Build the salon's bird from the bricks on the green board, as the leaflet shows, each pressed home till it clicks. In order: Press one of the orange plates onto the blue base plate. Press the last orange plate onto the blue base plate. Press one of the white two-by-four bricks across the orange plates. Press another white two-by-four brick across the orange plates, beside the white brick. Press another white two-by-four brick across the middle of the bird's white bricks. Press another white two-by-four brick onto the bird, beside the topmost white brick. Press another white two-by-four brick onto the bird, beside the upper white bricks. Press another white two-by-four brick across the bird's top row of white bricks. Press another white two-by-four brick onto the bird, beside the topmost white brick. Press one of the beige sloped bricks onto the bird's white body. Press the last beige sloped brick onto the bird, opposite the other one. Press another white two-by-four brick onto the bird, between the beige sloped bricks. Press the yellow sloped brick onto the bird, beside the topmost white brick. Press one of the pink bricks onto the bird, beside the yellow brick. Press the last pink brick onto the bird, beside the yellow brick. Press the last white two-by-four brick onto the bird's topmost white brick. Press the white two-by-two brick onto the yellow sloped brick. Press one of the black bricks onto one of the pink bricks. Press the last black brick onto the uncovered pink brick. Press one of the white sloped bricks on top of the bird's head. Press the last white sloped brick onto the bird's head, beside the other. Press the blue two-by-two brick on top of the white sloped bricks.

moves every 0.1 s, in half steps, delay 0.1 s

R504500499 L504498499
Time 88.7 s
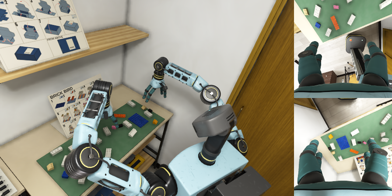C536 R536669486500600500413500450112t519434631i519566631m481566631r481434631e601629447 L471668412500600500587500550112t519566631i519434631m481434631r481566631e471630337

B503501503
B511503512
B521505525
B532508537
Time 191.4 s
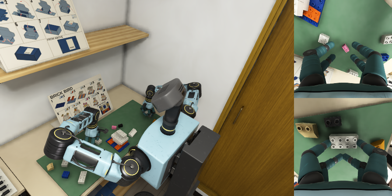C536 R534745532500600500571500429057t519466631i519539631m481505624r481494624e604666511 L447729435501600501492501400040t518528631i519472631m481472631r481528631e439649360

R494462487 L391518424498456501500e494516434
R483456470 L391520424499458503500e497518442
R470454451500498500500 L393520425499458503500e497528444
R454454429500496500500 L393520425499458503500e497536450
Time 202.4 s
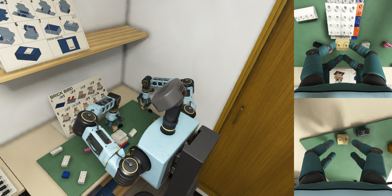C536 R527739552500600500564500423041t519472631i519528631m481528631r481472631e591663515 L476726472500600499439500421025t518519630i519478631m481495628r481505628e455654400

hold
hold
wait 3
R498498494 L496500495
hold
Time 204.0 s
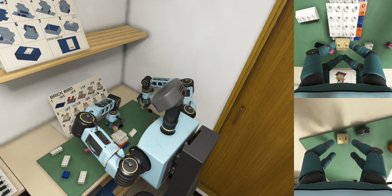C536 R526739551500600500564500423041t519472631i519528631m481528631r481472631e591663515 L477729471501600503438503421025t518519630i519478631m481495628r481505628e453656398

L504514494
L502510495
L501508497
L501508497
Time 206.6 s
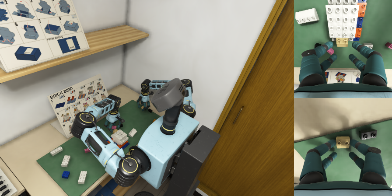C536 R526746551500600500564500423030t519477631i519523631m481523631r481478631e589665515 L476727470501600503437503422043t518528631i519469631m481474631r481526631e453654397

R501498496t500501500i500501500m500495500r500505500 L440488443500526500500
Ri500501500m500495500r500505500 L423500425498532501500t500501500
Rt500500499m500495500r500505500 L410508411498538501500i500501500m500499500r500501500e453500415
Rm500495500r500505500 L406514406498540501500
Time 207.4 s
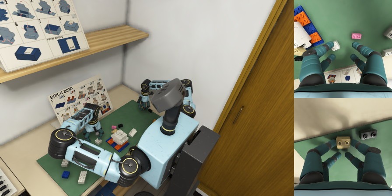C536 R526746551500600500564500423029t519478631i519524631m481511631r481489631e589665515 L447730442502600502410502456041t518529631i519471631m481472631r481528631e439656367

R501488497t500523490i500465483m500471481r500530481 L403528404499540503500e488516417
R501478497t500525488i500462480m500472480r500528480 L406528406498540501500e493516420
R500468494500496500500t500525489i500462479m500473481r500528481 L410528411499538503500
R497462486500492500500t500524489i500461479 L419526418499534503500
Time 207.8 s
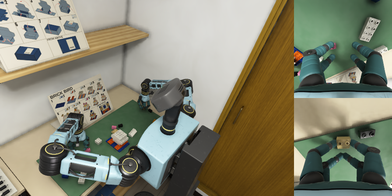C536 R526743551500600500565500424025t519481630i519522631m481505628r481495628e590664515 L430735426501600501402502479041t518529631i519471631m481472631r481528631e437658352

R493460468500484500500 L432522433499530503500
R489460451500476500500 L447516446499524503500
R485462433500468500500 L463512462499516503500
R483464421500460500500 L476508474499510503500
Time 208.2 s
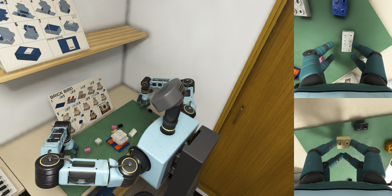C536 R524737544500600500574500433025t519481630i519522631m481505628r481495628e593663514 L419738416500600500400500495041t518529631i519471631m481472631r481528631e437661344

R481466414500456500500
R479468410498454501500
R479470410498454501500 L499498498500500500500
R479474410497454499500e490488501
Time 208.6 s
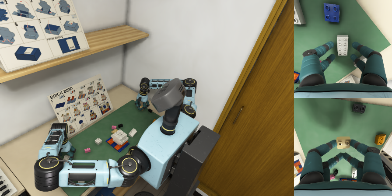C536 R520731529500600501589501455025t519481630i519522631m481505628r481495628e595662514 L418739414500600500400500497041t518529631i519471631m481472631r481528631e438661343

R481476409497454499500e484482501
R479476410497456499500 Le499498504
R479476410498456501500
R479478410498454501500
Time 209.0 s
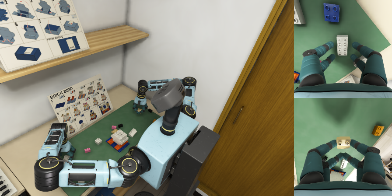C536 R517727513500600500598500481025t519481630i519522631m481505628r481495628e592658514 L418738414500600500400500497041t518529631i519471631m481472631r481528631e438661344

R481480409498454501500
R479480410500454500500
R479482410500454500500
R480482412500454500500
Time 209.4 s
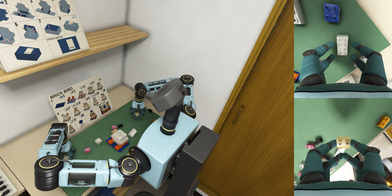C536 R513723497500600501600500509025t519481630i519522631m481505628r481495628e586656515 L418739414500600500400500497041t518529631i519471631m481472631r481528631e438661344

R482484411498456501500
R482484411498456501500
R482486411498456501500
R480486412498454501500
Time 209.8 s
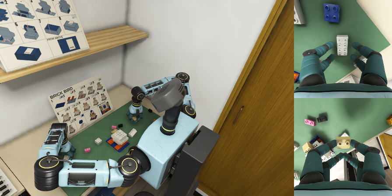C536 R509721482500600501593500536025t519481630i519522631m481505628r481495628e577653515 L418739414500600500400500497041t518529631i519471631m481472631r481528631e438661344

R479488410498454501500
R479490410498456501500e427478485
R481492414498456501500
R482494417498458501500
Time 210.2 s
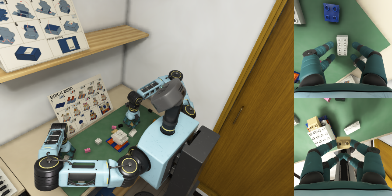C536 R505719466500600501580500560025t519481630i519522631m481505628r481495628e564650513 L418739414500600500400500497041t518529631i519471631m481472631r481528631e438661344

R485498425498462501500
R486504435498468501500
R489510451500474500500
R494516464500482500500
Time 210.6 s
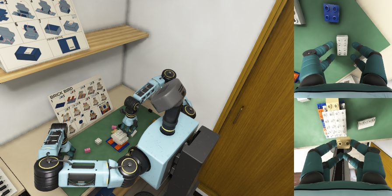C536 R502719454500600500566500576025t519481630i519522631m481505628r481495628e553649509 L418739414500600500400500497041t518529631i519471631m481472631r481528631e438661344

R497524480500488500500
R501532491
R501530497498498501500
R502524499
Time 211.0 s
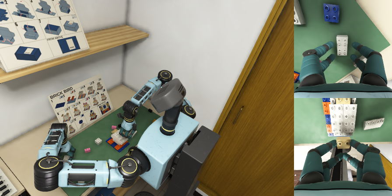C536 R502724452500600500561499579025t519481630i519522631m481505628r481495628e550651508 L418739414500600500400500497041t518529631i519471631m481472631r481528631e438661344

R502514499
hold
hold
hold
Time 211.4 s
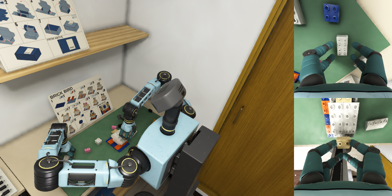C536 R502726452500600500562500579025t519481630i519522631m481505628r481495628e549652508 L418739414500600500400500497041t518529631i519471631m481472631r481528631e438661344

hold
hold
R503500503 L504500501
L505500502
Rt500523490i500461478
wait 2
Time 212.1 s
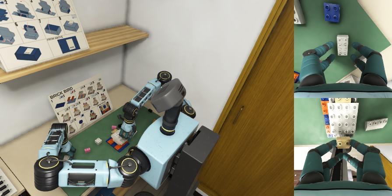C536 R502726452500600500562500579025t519481630i519522631m481505628r481495628e550652508 L418739415500600500400500497041t518529631i519471631m481472631r481528631e437661344

hold
R502504499504502499500
R501510497508502497500
R501518497
R501522497 L502498499
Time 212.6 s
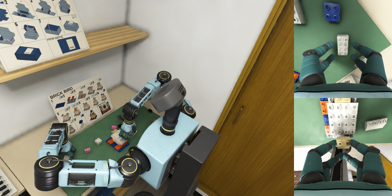C536 R502727452501600502562497578025t519481630i519522631m481505628r481495628e547652507 L418739415500600500400500497041t518529631i519471631m481472631r481528631e438661344

R500522500
R499518503500500500500
R499514503
R501510502
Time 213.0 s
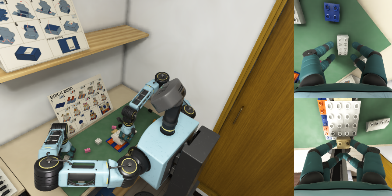C536 R501731452502600503562496578025t519481630i519522631m481505628r481495628e546654507 L418739415500600500400500497041t518529631i519471631m481472631r481528631e438661344

R503508501
R503508501
R502510499
R502512499
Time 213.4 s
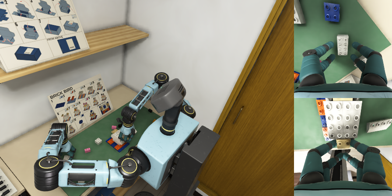C536 R501733452502600503562496578025t519481630i519522631m481505628r481495628e546654507 L418739415500600500400500497041t518529631i519471631m481472631r481528631e438661344

R502512499
R502512499
R502510499e494498496
R502512499e494498496
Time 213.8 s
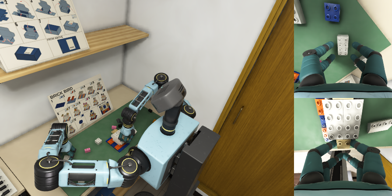C536 R501734452501600503562496578025t518481630i519522631m481505628r481495628e545655507 L418739415500600500400500497041t518529631i519471631m481472631r481528631e437661344

Re498502501
hold
R502506499
R502502499
hold
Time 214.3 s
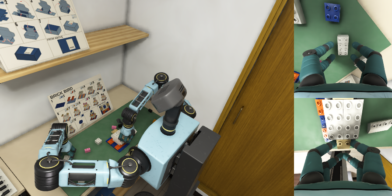C536 R501734452501600504562496578025t518481630i519522631m481505628r481495628e545654507 L418739415500600500400500497041t518529631i519471631m481472631r481528631e437661344

hold
hold
R502500499t500512496i500478492m500485492r500515492 L503506501
R502496499t500501500i500501500m500501500r500501500 L503516501
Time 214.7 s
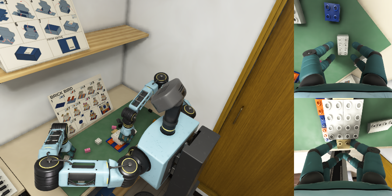C536 R501734452502600503562496578025t518481630i519522631m481505628r481495628e545654507 L418739415500600500400500497041t518529631i519471631m481472631r481528631e437661344

Rt500498500i500502500m500502500r500498500 L503528501
R502494499t500496500i500504500m500504500r500496500 L503532501
R503486501t500491500i500507500m500514501r500485501 L504530499
R504476501t500491501i500507500m500516502r500482502 L504522499t500495500i500506500m500504500r500495500
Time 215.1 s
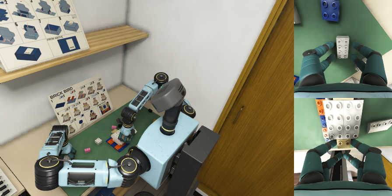C536 R501733452502600503562496578036t518476630i519527631m481512629r481489629e546654507 L418744415500600500400500497041t518529631i519471631m481472631r481528631e437663345

R504466501t500497501i500502500m500514502r500485502 L502514499i500510500
R508462504t500500501i500499500m500510502r500489501 Lt500495500i500505500m500504500r500495500
R517466519500498500500 Lt500495500i500505500m500504500r500495500
R534476537500496500500m500504500 Lt500495500i500499500m500504500r500495500
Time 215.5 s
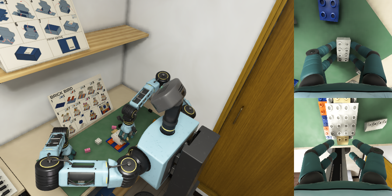C536 R502727453501600503562497578042t518472631i519529631m481526631r481474631e549651508 L418746415500600500400500497029t518523631i519478631m481476631r481523631e437664346

R555488561500492500500m500502500 Lt500501500m500504500r500499500
R572498581498490501500 Lt500495498i500509497m500508498r500492497
R583508594498488501500m500501500 L504500501t500485494i500525490m500523491r500477490
R590516600500486500500e653528521 L504498501t500476489i500536481m500535482r500465481
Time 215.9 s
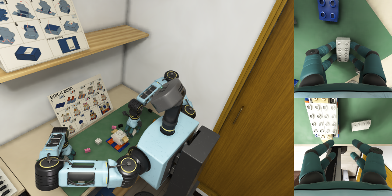C536 R513726466501600502558498582041t518472631i519529631m481528631r481472631e568653514 L418746415500600500400500497026t518521630i519479630m481478631r481521631e437664346

R590520602500486500500 L502488499t500475489i500538480m500537480r500463480
R590522602499486498500 L502478499i500538479e501486502
R590524600499486498500 L507466502500498500500
R590526602499486498500 L515460507500494500500
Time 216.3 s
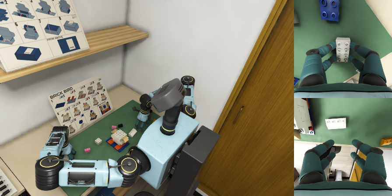C536 R528730484500600501550499586041t518472631i519529631m481528631r481472631e597661513 L418743415500600500400500497025t518520630i519479630m481479630r481520630e437662345

R590528602500486500500 L535454522500488500500
R590530600502486499500 L555450536500482500500
R587530593502488499500 L577450552500476500500
R578528585501488497500 L591450562500470500500e500470549
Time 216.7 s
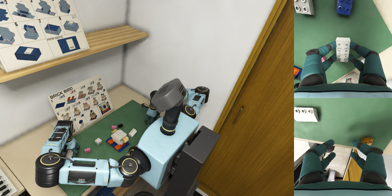C536 R543735501499600500543500590041t518472631i519529631m481528631r481472631e620671502 L427735421500600500401500487025t518520630i519479630m481479630r481520630e437659348

R565524573501490497500 L601454566500466500500
R553518560501492497500e533518467 L606456569499464498500
R537512540e522514478 L607460571499464498500
R524508526502496499500e512514485 L609464570499464498500
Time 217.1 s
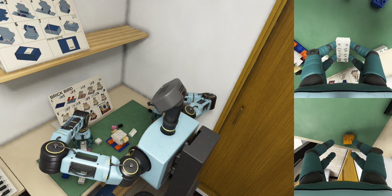C536 R553738512500600499538501592041t518472631i519529631m481528631r481472631e627674495 L445727433500600500406499466025t518520630i519479630m481479630r481520630e438654359

R513504512e504504494 L607466571502464499500
L609468570502462499500
L610470572502462499500
L610474572501462497500e539482594
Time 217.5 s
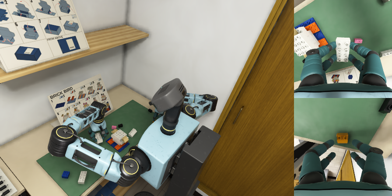C536 R555739514500600500537500593041t518472631i519529631m481528631r481472631e628675494 L464721446499600500416499446025t518520630i519479630m481479630r481520630e442650375

L609478570501464497500
L604482568502464499500
L596488562502468499500
L582496554502472499500
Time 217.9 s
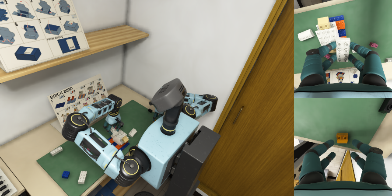C536 R555739514500600500537500593041t518472631i519529631m481528631r481472631e628675494 L482718459499600499430499429025t518520630i519479630m481479630r481520630e450648391

L565504541502478499500e541502556
L546514529502484499500e531504540
L526524514e519506525
L510534505m500537479
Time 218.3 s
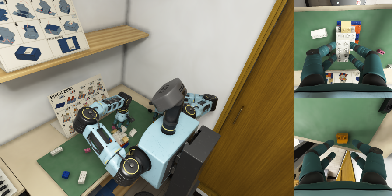C536 R555739514500600500537500593041t518472631i519529631m481528631r481472631e628675494 L492720465500600499438499422025t518520630i519479630m481479630r481520630e456648399

L502532499
L499524498
L501514497
L501506497
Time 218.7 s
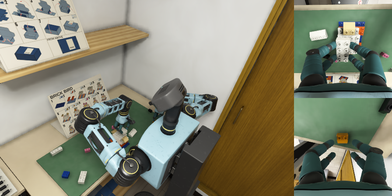C536 R555739514500600500537500593041t518472631i519529631m481528631r481472631e628675494 L492725465500600500438500422025t518520630i519479630m481479630r481520630e457651400

hold
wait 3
R499498496 L499498496
R498498494 L498498494
hold
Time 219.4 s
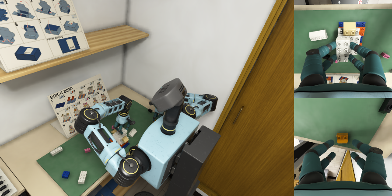C536 R554739514500600500537500593041t518472631i519529631m481528631r481472631e628675494 L492725465500600500438500422025t518520630i519479630m481479630r481520630e456651400

hold
hold
hold
L501504497502496499500
L501506496503494497500t501477491
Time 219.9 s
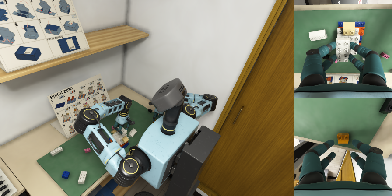C536 R554739514500600500537500593041t518472631i519529631m481528631r481472631e628675494 L492725465500600500438500422025t518520630i519479630m481479630r481520630e456651400

L501510496
L501510496
L501510497502500499500
L501508497
